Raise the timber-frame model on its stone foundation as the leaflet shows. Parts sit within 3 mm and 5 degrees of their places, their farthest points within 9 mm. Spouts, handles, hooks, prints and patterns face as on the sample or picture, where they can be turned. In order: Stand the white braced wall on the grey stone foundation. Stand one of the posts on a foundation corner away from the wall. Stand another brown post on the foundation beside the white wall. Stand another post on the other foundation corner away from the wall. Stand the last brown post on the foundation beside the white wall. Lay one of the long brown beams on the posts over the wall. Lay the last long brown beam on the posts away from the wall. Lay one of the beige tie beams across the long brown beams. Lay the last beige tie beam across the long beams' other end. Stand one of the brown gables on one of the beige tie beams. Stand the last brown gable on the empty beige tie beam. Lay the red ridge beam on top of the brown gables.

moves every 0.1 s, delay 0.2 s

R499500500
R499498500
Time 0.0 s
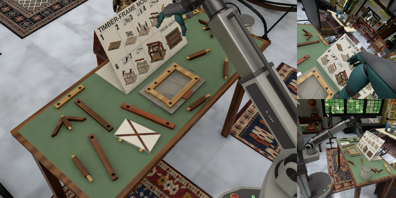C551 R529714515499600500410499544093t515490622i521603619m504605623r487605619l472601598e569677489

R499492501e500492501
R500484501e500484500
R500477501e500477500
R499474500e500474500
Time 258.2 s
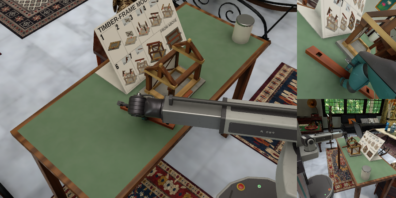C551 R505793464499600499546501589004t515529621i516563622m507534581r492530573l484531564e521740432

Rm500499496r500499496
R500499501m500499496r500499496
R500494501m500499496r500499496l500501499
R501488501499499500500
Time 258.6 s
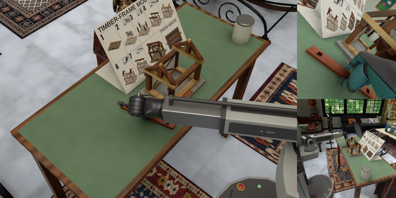C551 R505792464499600499546501589003t515530621i516563622m507532576r492528569l484530560e521740432

R502478501498497501500m500500497r500500496l500501499
R504468501498495502500
R507458501497493503500
R510452502495490504500m500501498
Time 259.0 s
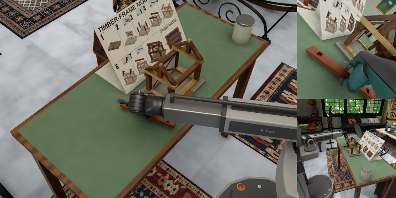C551 R506784464498600498542503591003t515529621i516563622m507532572r492528566l483531557e523732433

R514449503495487505500
R518447504495486506500
R523449507496485507500
R526451510497484506500
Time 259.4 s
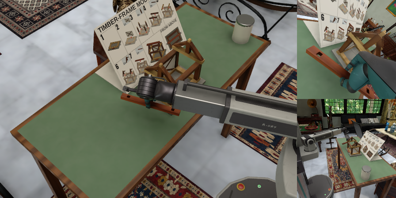C551 R511763464492599490526512596004t515530621i516563622m507533570r492528565l483531557e536713435

R528453514498483506500
R529456517499483505500
R530460522500482505500
R530464527502482504500
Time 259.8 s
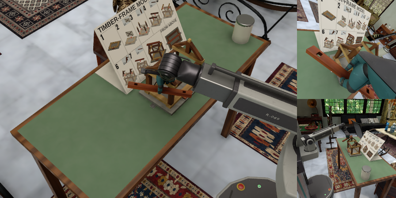C551 R521745468487598485504516599004t515530621i516563622m507533570r492528565l483531557e556697441

R527469532503482502500
R523474535504481501500
R518480537505481500500
R513485539506481499500
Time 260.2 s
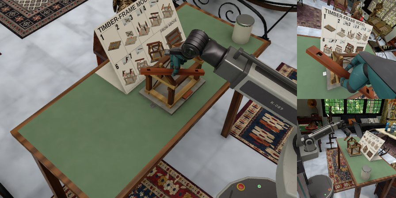C551 R534729481487598485474512596004t515530621i516563622m507533570r492528565l483531557e572687451

R506490537506482498500
R502494535506482497500
R498498531506482497500
R495500527506482497500
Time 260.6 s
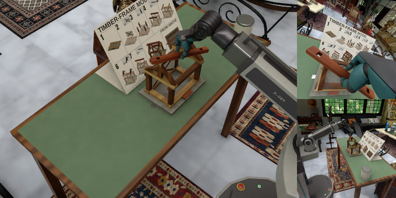C551 R538724494492599489452506588004t515530621i516563622m507533570r492528565l483531557e577684465

R493503521506483498500
R494507515506484498500
R495509509505488499500
R496509506503491499500
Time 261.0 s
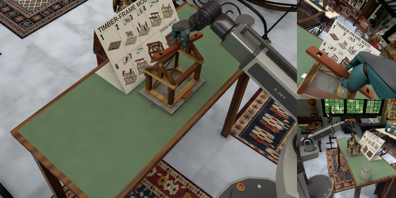C551 R537725505498600496432501573004t515530621i516563622m507533570r492528565l483531557e577685474

R498508503
R499506502501498500500
R499503501
hold
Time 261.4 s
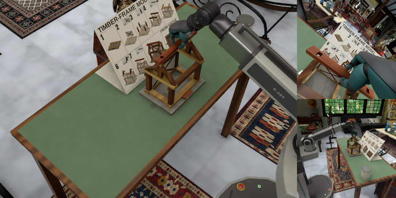C551 R536729507499600501424499565004t515530621i516563622m507533570r492528565l483531557e577687476

hold
hold
hold
R499503500499500500500
R499507500
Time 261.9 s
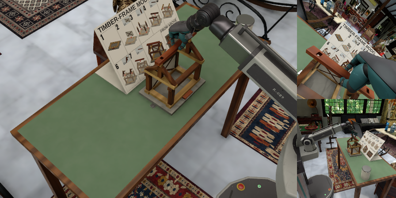C551 R536729507499600501424499565004t515530621i516563622m507533570r492528565l483531557e577688476

R499508500
R499506500
R499506500
R499506500
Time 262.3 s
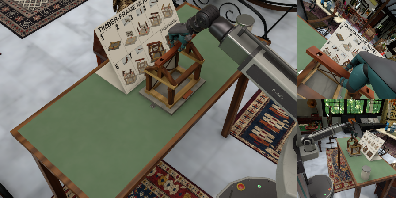C551 R535732507499600500424499565004t515530621i516563622m507533570r492528565l483531557e577690476

R499506500
R499505500
hold
R500501501
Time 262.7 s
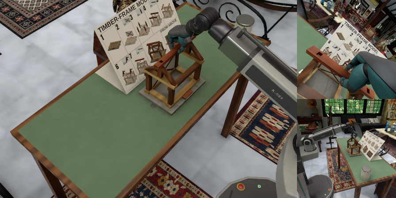C551 R535734506499600500424499565004t515530621i516563622m507533570r492528565l483531557e577692475

hold
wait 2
R499503500t503523492i504476493m500500502r499501499l500500502
R499505500499500500500t506536482i508461483
R500507500t507543475i510454475
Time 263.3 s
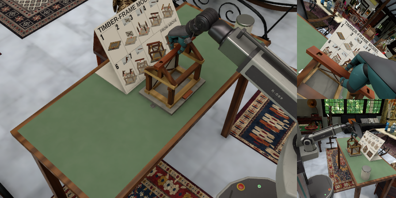C551 R535735506499600500424499565003t515530621i516563622m507533571r492528566l483531557e577692475

R500508500t507543474m500500499r500501497l501500500
R500508500t507544473i510455474
R500507500t507543474i510454473r500500497
R499508501t507541476i510454474
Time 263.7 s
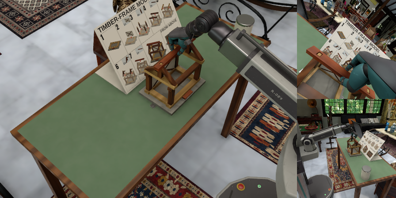C551 R535736506499600500424499565001t515532621i516563622m507533571r492529565l483531557e577694475

Rt507539478i510454476
R499506501t507541475i510453474m500500499
R499505501
R499503501t507542474i511452473
R499502501
R499502501
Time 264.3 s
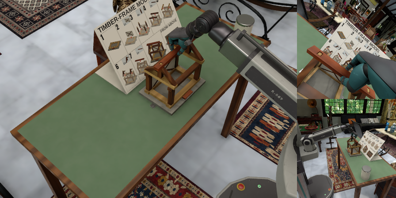C551 R536736506499600500424499565001t515532621i515564622m507533570r492529564l483531557e577694475

hold
R499502501
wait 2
Rt503523490i505473491r500500499l501500500
R499503501t501500500i500501500r500500499l500500499
Rt500499500r500500499l500500501
R499502501i500501500r499500500l500500501
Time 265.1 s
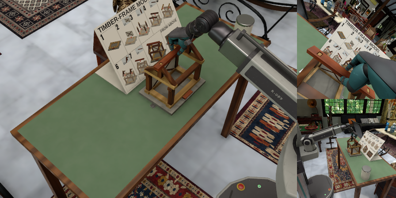C551 R535736506499600500424499565002t515531621i515564623m507533570r492529564l483531556e577694475

R499501501r500500501l500500501
R499500501t500500499i500501500r500501500
R499499501t500496499i500505500m500500501r500500501
R499498501t500490500i500510500m500502505r500500504l500500505
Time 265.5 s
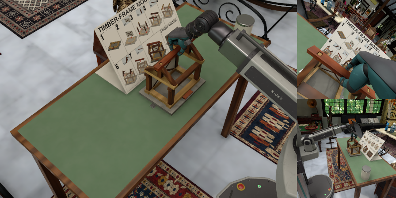C551 R535736506499600499424500565006t515529621i515567623m507533570r492529565l483531557e577694475

R500495501t500490501i500508500m500501510r500499506l501499507
R500490500t500495501i500504500m499502512r499502509l500501507
R500483500i500499500
R499477501m500501503r499502505l500501503
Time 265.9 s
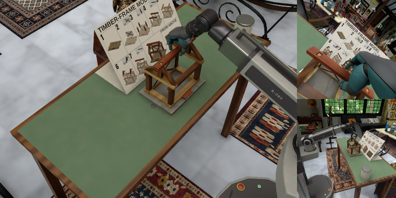C551 R536734506499600499424500565019t515520621i515575623m507534579r492529571l483530563e577692476

R499472501m500501503r500501504l500501506
R499468501m500501503
R499467501l500501502
R499469501m500501503l500501502
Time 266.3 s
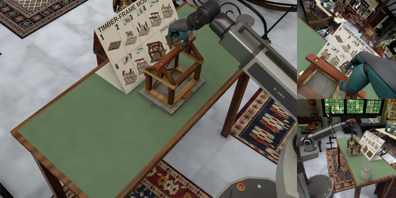C551 R535723506499600499424500565018t515521622i515574623m506535584r491531578l482532568e577683476

R499477501
R500486500
R499494501
R499499501l500500501
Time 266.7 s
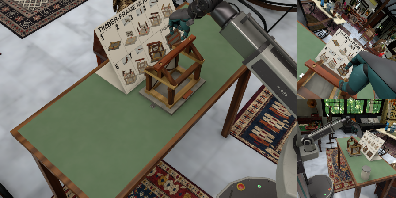C551 R535712506499600499424500565019t515521622i515573623m507536587r491531578l482532570e576674476

hold
hold
R506506505t500501500i499501500
R514513511t500504500i499497500
R522521517i500497500
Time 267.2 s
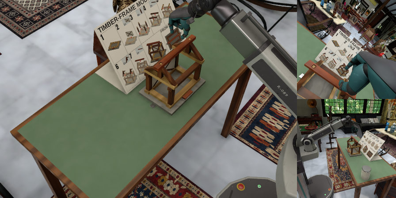C551 R535713506499600499424500565019t515521622i515573623m507536587r491531578l482532570e577674477

R526525521t500504500
R528527522t500499500i500501500
R527526521t501511497i501489498m500499498r500500498l500500499
R521523516t500500501i500501500m499500500r500500499l500500501
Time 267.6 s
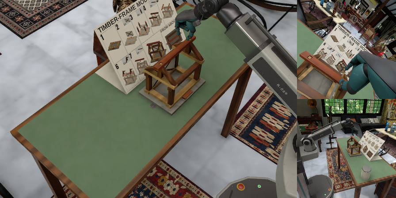C551 R545721513499600499424500565014t515525622i515571623m507536587r491531578l482532570e586683483

R513520510t500500501i500499501
R506517505t501512497i502489498m500500499r500499498l501500499
R502515501t500499500i500503500m501500500r499500500l500500501
R500513500t500501500i500499500r499500500
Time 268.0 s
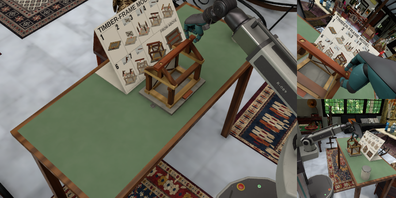C551 R553731519499600499424500565011t515527622i515569623m506536587r492531578l482532570e592690486

R500513500t499492502i498509501m500500501r500500501
R499516501499500499500i498509501
R499517501i498512501
Ri498512501r500500499
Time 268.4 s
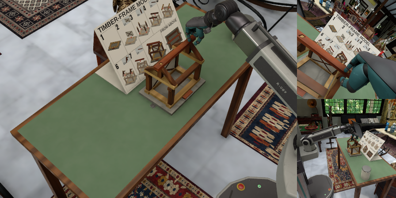C551 R554733519497600500424498565005t515528622i516562622m507536587r491531579l482532571e593692485

Ri498514502
R499509501i498515502
R499503501i498516502
R499502502i498517501
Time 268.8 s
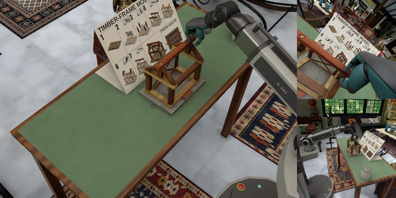C551 R554733519497600500424497565008t515526622i516563622m506536587r491531578l482532571e593692485

Ri498515500
Ri499511500
R499503501i499508500
Ri499506500
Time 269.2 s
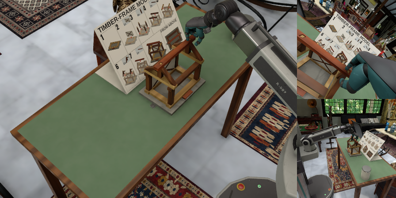C551 R554733519498600499424499565013t515526622i514573623m506536587r491531578l482532571e593691485

Ri499505500
Ri499504500
Ri500504500
Rt500498500
R499503501t500495500i500508500
R500503500t500491500i500512500
Rt500491500i500516499
R500502500i500516499
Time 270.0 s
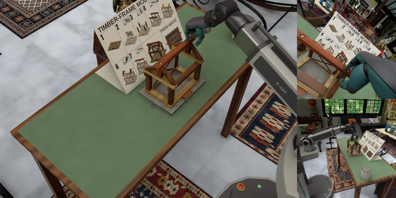C551 R554733519498600499424499565018t515522622i515574623m506536587r491531578l482532571e593691485

R499499501i500515499
R498493501
R498481501i500503500
R499470500i500493501
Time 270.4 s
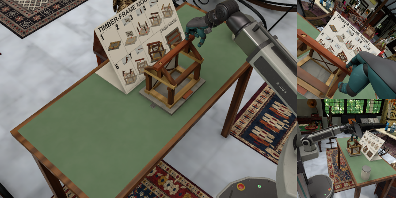C551 R554732519499600499424499565031t514516622i515588622m506536587r491531578l482532571e593690485

R499464500i500490501
R499464501
R499473501
R499484501
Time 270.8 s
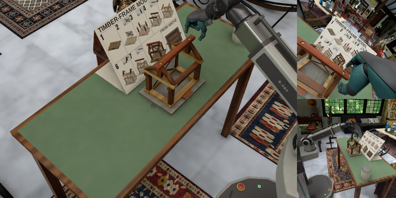C551 R554718519499600499424500565028t515515622i515581623m506536587r491531578l482532571e592678486

R499493500
hold
hold
hold
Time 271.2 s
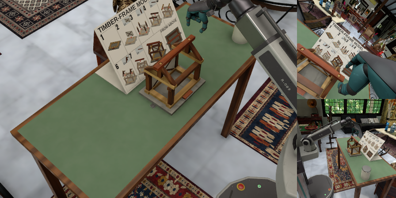C551 R554714518499600499424500565028t515515622i515580623m506536587r491531578l482532571e592675486

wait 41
R495506498
R490513496
R484519492
R481523490
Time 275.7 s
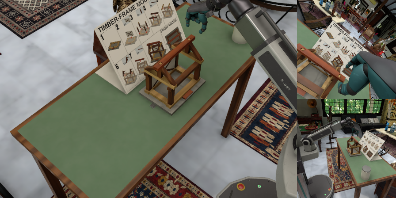C551 R551717517499600499424500565028t515515622i515580623m506536587r491531578l482532571e591677485

R479525490
R480526490
R484524492
R490521495
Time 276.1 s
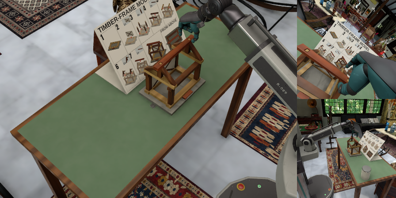C551 R543727513499600499424500565028t515515622i515580623m506536587r491531578l482532571e584685482

R495519498
R498517499
R499512500
R500507500
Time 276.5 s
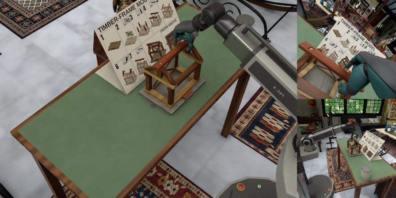C551 R542734512499600499424500565028t515515622i515580623m506536587r491531578l482532571e582692480

R501503500
R502501499
R502500498
R502500498
